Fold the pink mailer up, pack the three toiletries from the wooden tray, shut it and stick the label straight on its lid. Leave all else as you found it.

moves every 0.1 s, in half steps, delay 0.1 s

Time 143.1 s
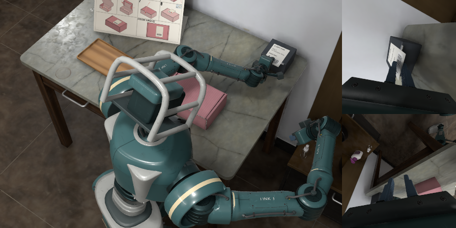C555 R604862477475587543414500450028e588807385 L599876578551542575476591465011e502823537

hold
L500500500500500500489
hold
hold
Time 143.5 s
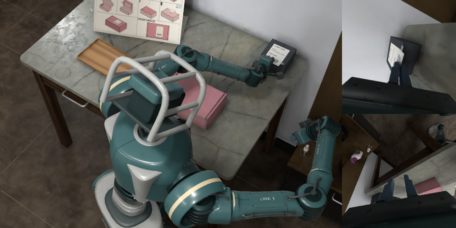C555 R604862477475587543414500450028e588807385 L600874578551541575477591466002e502823537

hold
L498516496
hold
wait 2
R504500500499500503500 L498500496
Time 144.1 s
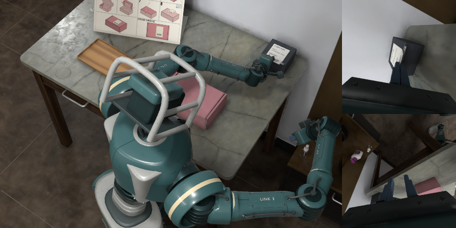C555 R604862477475587543414500450028e588807385 L600874578552540576478592467000e502823537

R507498501 L498482496
L496456491e490466518
R500498500 L492436486
L489428481
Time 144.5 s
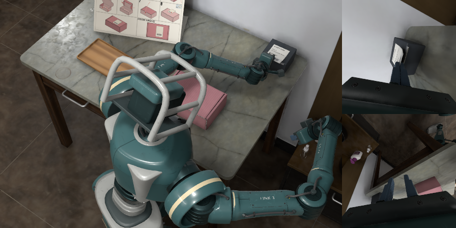C555 R605862478474587543414498450028e588807386 L599869577551542575477591466000e501819539

L488430475498502501500
L488440455500506500500
L488458435500508500500
L490476416500510500500e492480506
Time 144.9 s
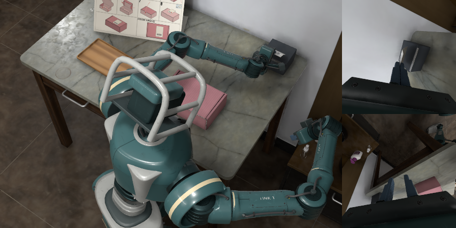C555 R605862478474587543414499450028e588807386 L597855571553542574476591466000e496811544

L491488403500512500500e501486502
L490496397500514500500e504490498
L489500395499516503500
L491494394500516500500
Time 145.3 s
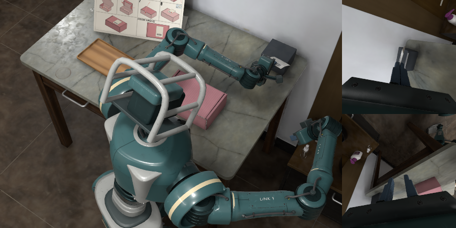C555 R605863477474587542414498450028e588808386 L594852551559542569472591468000e495809545

L491500394500516500500
L491498394498514501500
L489496395499514503500
L489496395501516502500e530498475
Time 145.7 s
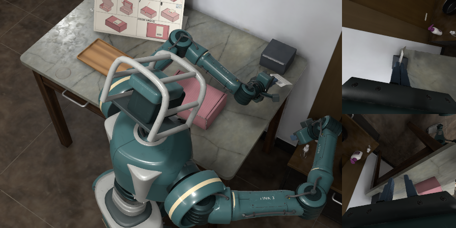C555 R605862478474587543414498450028e588807386 L592850528567543561468590471000e499809542

L490498397500516500500e533494472
L490498397500514500500
L490498397500514500500
L491496403500514500500
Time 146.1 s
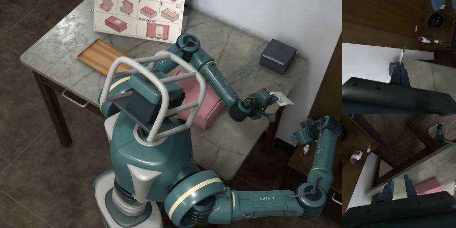C555 R605862478474587543414498450028e588807386 L589850505573543553465590475000e506809536

L492498416500512500500
L495498441498508501500
L497498469498506501500
L499500487
